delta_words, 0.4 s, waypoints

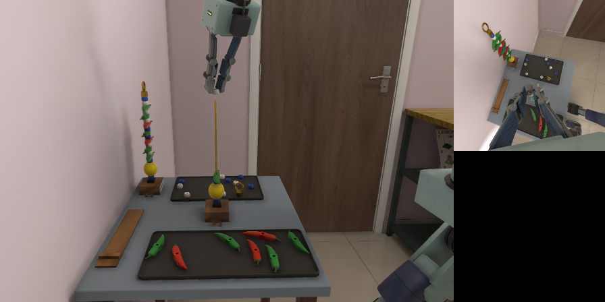R -26 71 732, -22 91 36, 85 0 52, 17. Camera 1170, 0 30 95, 100 0 0

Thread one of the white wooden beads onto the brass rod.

R left 1 down 117 close 6
